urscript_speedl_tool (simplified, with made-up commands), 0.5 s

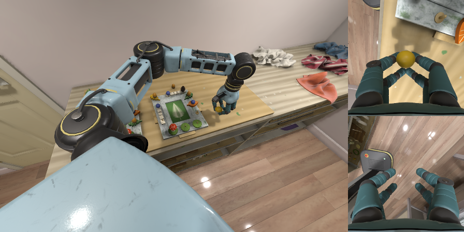R 459 377 -183, 0 100 0, 82 0 -58, 40, tips 18 -28 131, 19 28 131, -19 28 131, -19 -28 131. L 226 432 363, 0 100 1, -55 -1 84, 12, tips 19 14 131, 19 -15 131, -19 -7 128, -19 7 128. Base. Head 46 53. Camera 1347, 0 80 60, 100 0 0

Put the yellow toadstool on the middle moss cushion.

right: speedl(in_tool([0.000, -0.001, 0.000, 0.00, 0.00, 0.00]), a=5)
right: rq_move(164)
right: set_thumb([0.000, 0.000, 0.000])
right: set_index([0.000, 0.000, 0.000])
right: set_middle([0.000, 0.000, 0.000])
right: set_ring([0.000, 0.000, 0.000])
left: speedl(in_tool([0.214, 0.033, -0.032, 0.00, 0.00, 0.00]), a=5)
left: rq_move(255)
left: set_thumb([0.000, 0.005, 0.001])
left: set_index([0.000, -0.006, 0.002])
left: set_middle([0.000, -0.005, 0.003])
left: set_ring([0.000, 0.004, 0.004])
set_base([0.000, 0.000, 0.000])
set_head([0.00, 0.00])
